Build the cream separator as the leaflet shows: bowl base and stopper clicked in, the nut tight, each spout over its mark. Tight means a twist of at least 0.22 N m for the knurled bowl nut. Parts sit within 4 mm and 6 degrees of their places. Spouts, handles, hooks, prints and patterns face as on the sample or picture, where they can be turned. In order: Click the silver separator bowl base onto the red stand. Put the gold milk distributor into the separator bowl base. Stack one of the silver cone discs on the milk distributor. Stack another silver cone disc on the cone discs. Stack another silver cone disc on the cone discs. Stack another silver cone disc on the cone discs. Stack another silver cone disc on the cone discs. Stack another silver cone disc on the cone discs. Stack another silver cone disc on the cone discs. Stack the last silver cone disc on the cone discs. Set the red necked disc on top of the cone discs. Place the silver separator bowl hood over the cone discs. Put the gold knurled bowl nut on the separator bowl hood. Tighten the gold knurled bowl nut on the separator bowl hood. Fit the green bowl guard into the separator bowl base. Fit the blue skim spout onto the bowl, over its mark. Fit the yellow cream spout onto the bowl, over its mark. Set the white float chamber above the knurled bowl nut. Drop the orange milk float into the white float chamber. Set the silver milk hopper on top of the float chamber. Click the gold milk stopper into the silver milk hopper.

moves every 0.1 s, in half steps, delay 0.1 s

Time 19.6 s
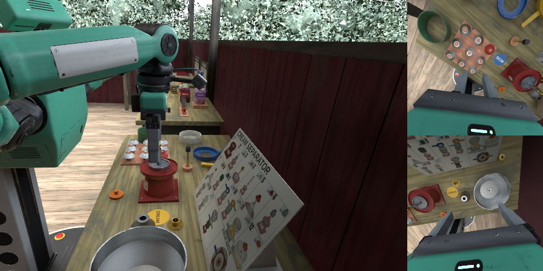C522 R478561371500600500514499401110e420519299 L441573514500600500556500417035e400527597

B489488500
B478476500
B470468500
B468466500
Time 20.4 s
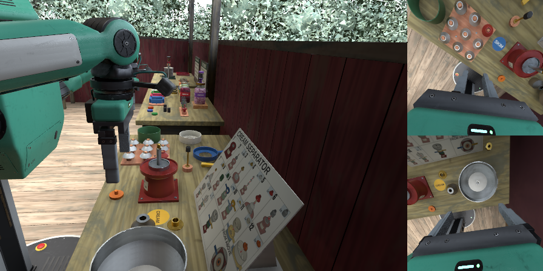C522 R465561353500600500514500401110e407519282 L428573496500600500556500417035e388527579

hold
hold
hold
hold
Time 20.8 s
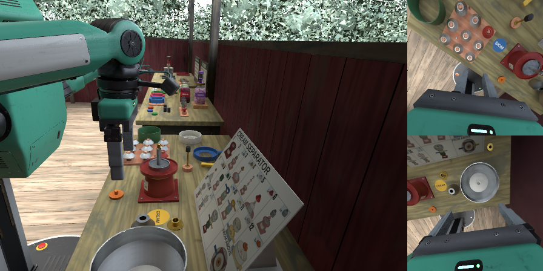C522 R465561353500600500514500401110e407519282 L428573496500600500556500417035e388527580

hold
R500500504500500500460
R502510508500500500460
R504524516500500500460
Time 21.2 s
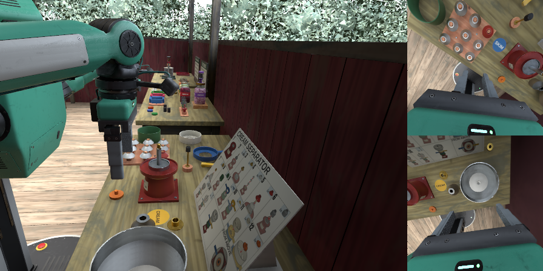C522 R466562354500600500514500401078e408519282 L428573496500600500556500417035e388527579

R512546532500500500463
R521566547500502500500
R527580558e561502532
R527586565500502500500e569506540
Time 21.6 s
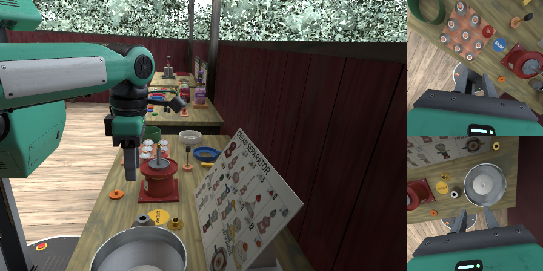C522 R470574362500600499513499401041e416519287 L428573496500600500556500417035e388527579

R528586566502504499500e570502548
R529584568
R529582568501504497500
R529584568
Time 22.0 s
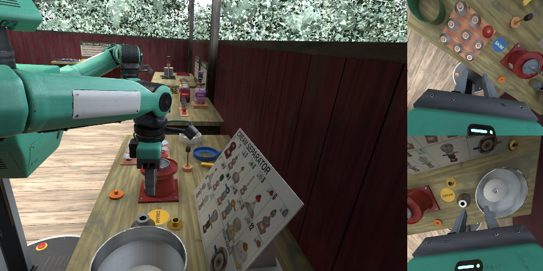C522 R476592376500600500511500401041e431519297 L428573496500600500556500417035e388527579

R529584568500504500500e574510568
R531584567e571514572
R530584565501502497500e567522572
R528588562501502497500e564532571
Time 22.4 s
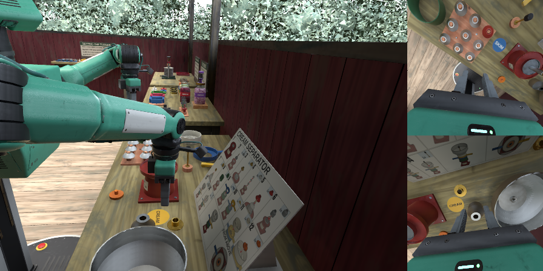C522 R482610390499600499509499400041e445522312 L428574496500600500556500417035e388527579

R526588556502504499500e558538567
R521586547e549542558
R514568529
R507546514
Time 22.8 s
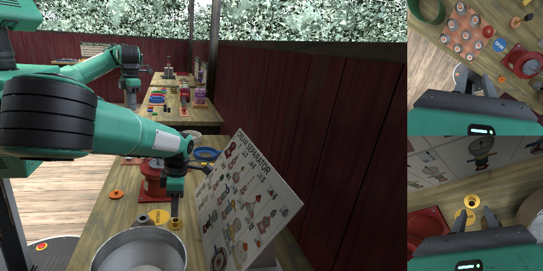C522 R486628400499600500507500400041e455530323 L428573496500600500556500417035e388527579

R502528504
R498514501
R499504498
R500500500
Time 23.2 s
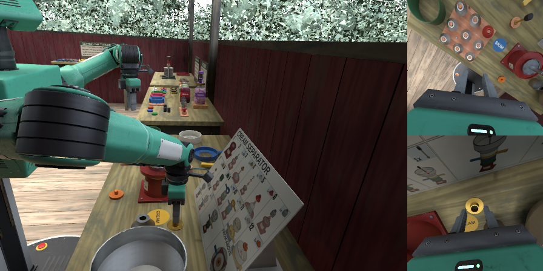C522 R487632401499600500508500400041e456532325 L428573496500600500556500417035e388527580

hold
hold
R496506500
R494516501
R496526500e506528499
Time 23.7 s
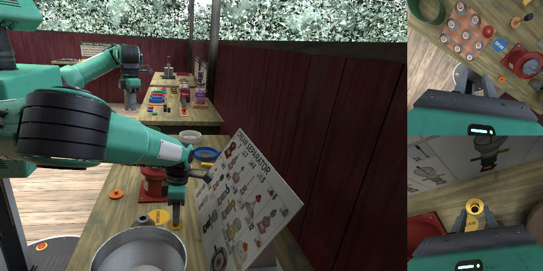C522 R486634401500600500508500400041e457533325 L428573496500600500556500417035e388527580

R497530499e506542495
R499524498e505534497
R497514499
R497504499499500498500
